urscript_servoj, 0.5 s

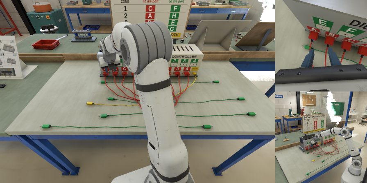R joints -8 24 92 -5 37 7, 704 86 109, 47 2 -88, 8 -100 2, 40. Torso joints 353. Base. Camera 3 125 550, 70 -22 -68, -30 -95 0
servoj([-0.1481, 0.4167, 1.6045, -0.0786, 0.6376, 0.1186])
rq_move(163)
set_torso([0.353])
set_base([0.000, 0.000, 0.0000])

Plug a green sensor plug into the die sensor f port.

servoj([-0.1053, 0.4282, 1.6015, 0.2582, 0.6238, -0.5356])
rq_move(172)
